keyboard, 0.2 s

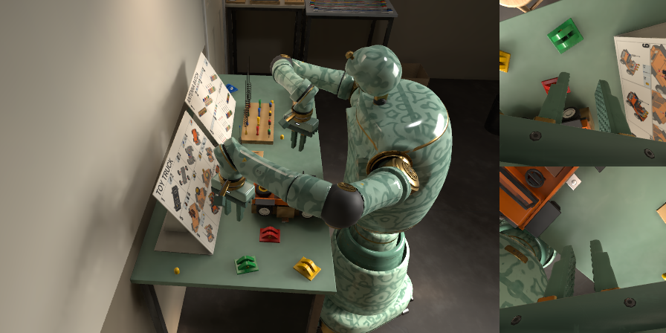R 166 826 1040, -2 100 -1, -82 -1 57, 19. L -45 801 708, 0 100 0, -84 0 55, 31. Base. Camera 1017, 0 66 75, 100 0 0

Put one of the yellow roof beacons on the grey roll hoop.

R> a6 w55 k1 e16
